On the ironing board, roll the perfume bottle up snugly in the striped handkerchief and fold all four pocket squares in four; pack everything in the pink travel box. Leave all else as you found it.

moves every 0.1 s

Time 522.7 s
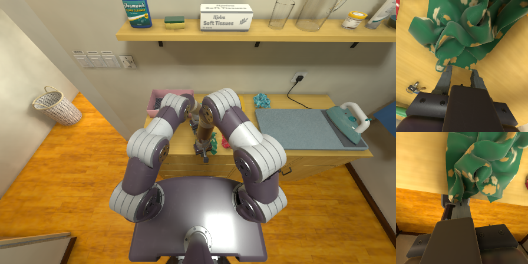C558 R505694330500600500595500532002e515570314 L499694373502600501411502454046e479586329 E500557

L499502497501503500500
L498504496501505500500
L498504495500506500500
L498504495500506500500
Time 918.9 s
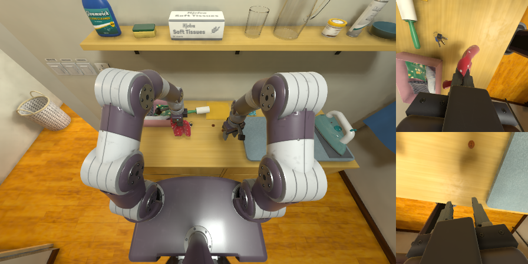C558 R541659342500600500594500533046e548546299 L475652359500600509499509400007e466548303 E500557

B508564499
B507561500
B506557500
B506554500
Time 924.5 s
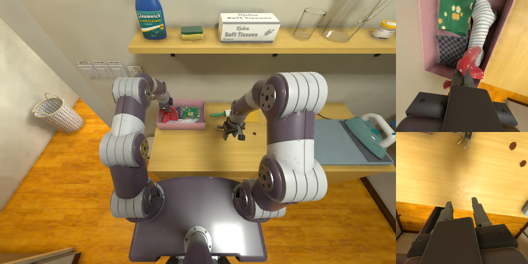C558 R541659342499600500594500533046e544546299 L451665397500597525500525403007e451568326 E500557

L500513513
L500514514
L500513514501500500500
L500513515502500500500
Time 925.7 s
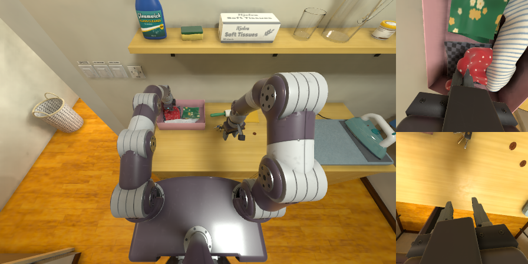C558 R541659342499600500594500533046e544546299 L451683415500596529500529404007e451593338 E500557

L500510508
L500509507501500500500
L500509507502500500500
L500508506
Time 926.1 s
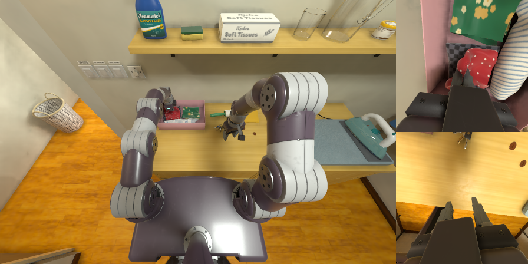C558 R541659342499600500594500533046e544546299 L451688419500595530500530405007e451600340 E500557

L500507505
hold
L500500500
hold
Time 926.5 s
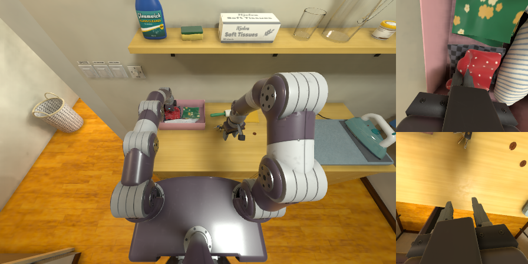C558 R541659342499600500594500533046e544546299 L451690421500595531500531405007e451604340 E500557

hold
L500502499
L500505500
L500506500
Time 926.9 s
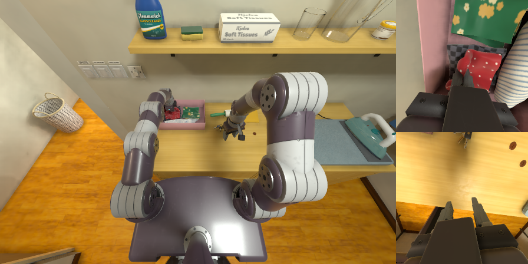C558 R541659342499600500594501533046e544546299 L451691421500595531500531405007e451606341 E500557

L500506500
L500506499501500500500
L500505499501500500523
L500502501
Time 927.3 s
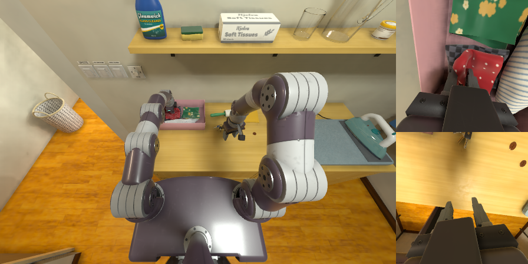C558 R541659342499600500594500533046e544546299 L451694421500595531500531405030e451608341 E500557

L500499502
L500497503
L500498503
L500497503
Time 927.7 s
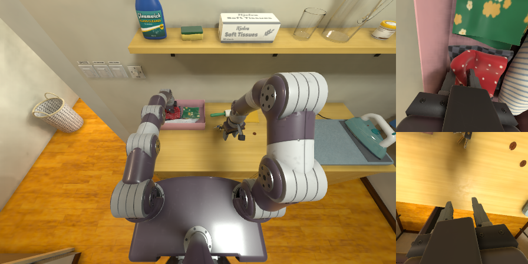C558 R541659342499600500594501533046e544546299 L451694423500595531500531405030e451611341 E500557

L500497503
hold
hold
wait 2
L500495501
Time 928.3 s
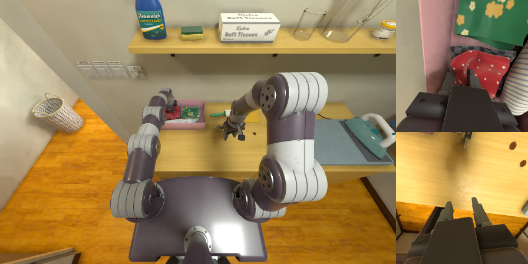C558 R541659342499600500594500533046e544546299 L451693424500595531500531405030e451613341 E500557

L500491502
L500490502
L500489501
L500489498
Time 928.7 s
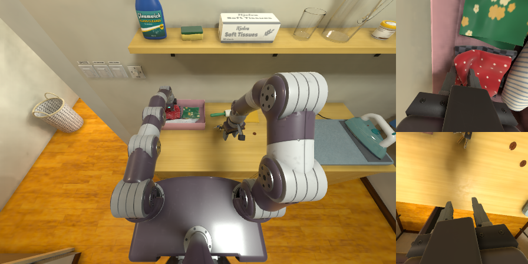C558 R541659342499600500594501533046e544546299 L451690426500595531500531405030e451614341 E500557

L500488497
L501488496
L501488494
L500487493
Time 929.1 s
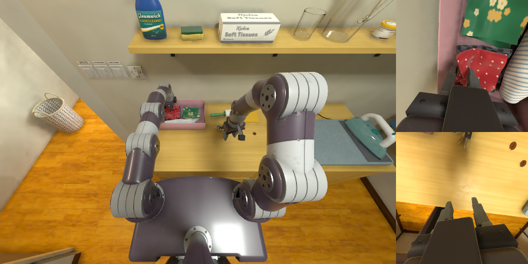C558 R541659342499600500594501533046e544546299 L451685425500595532500532405030e451607341 E500557

L500487492
L500491494
hold
hold
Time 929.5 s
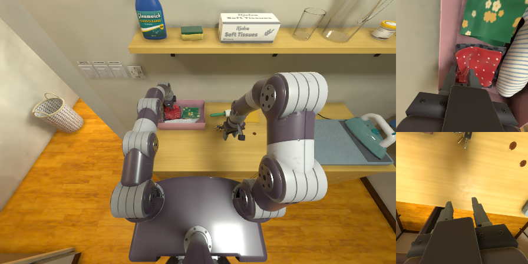C558 R541659342499600500594501533046e544546299 L451682423500595532500532405030e451601340 E500557

hold
L502503497501500500470
L505505496503500500500
L506506497504500500500
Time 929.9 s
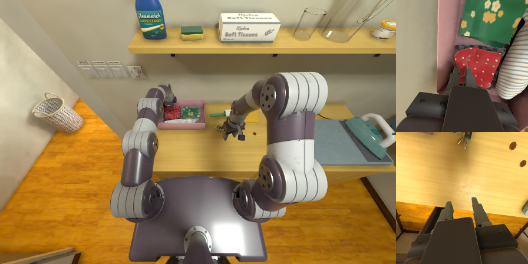C558 R541659342499600500594500533046e544546299 L452683422500594533500533406001e452600340 E500557

L505507497504500500500
L504508498503500500500
L503508499503499500500
L502508500503499500500
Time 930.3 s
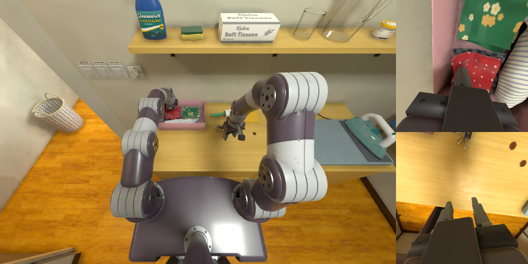C558 R541659342499600500594501533046e544546299 L454687422500593538501538407000e453600340 E500557

L501509500503500500500
L501510501503501500500
L500510502503500500500
L500509503503500500500
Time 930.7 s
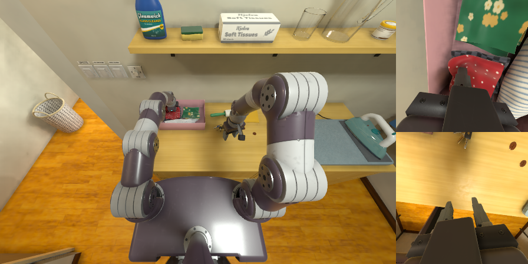C558 R541659342499600500594501533046e544546299 L455692423500591541501541409000e453603340 E500557

L501507503
L501505503501500500500
L501504504
L500502505501500500500
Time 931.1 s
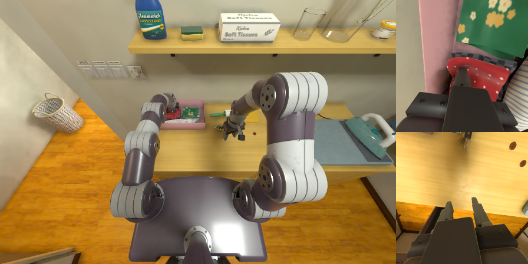C558 R541659342499600500594500533046e544546299 L455694425500590543501543410000e453607340 E500557

L500502504
L500501504
L501500503
L501497500
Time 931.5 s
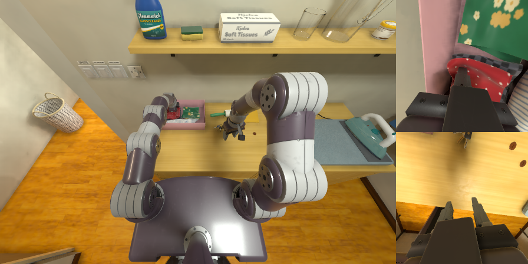C558 R541659342499600500594500533046e544546299 L455696427500590543501543410000e453611341 E500557

L500493499
L500490498
L500487497
L500487496499500500500
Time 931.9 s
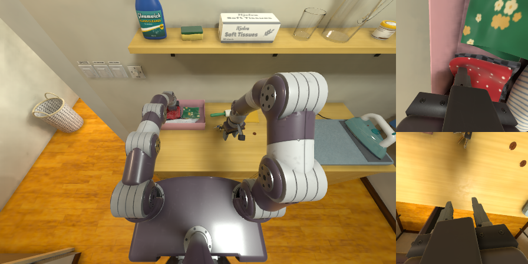C558 R541659342499600500594501533046e544546299 L455692427500590544501544410000e453607340 E500557

L499487496497500500500
L498487495496500500500
L498486493497500500500
L498485492497500500500
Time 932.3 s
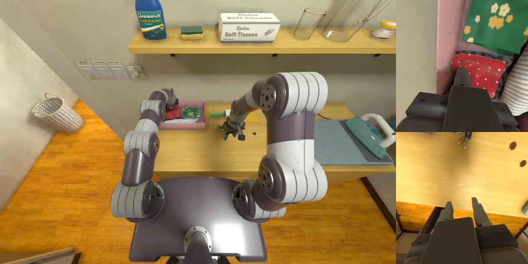C558 R541659342499600500594501533046e544546299 L455687425500592540501540408000e453603340 E500557

L497484493497500500500
L498489495
hold
hold
